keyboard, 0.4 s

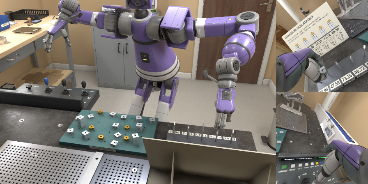R -409 422 1243, 0 100 0, -73 0 -68, 96, tips 15 -12 123, 21 106 124, 4 106 125, -13 107 122. L 301 582 790, 0 100 0, 19 0 98, 19, tips 16 -30 124, 24 -64 125, 6 -64 125, -10 -43 55. Camera 695, -1 48 87, 100 1 0

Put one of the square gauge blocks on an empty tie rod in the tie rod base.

L> f10 x14
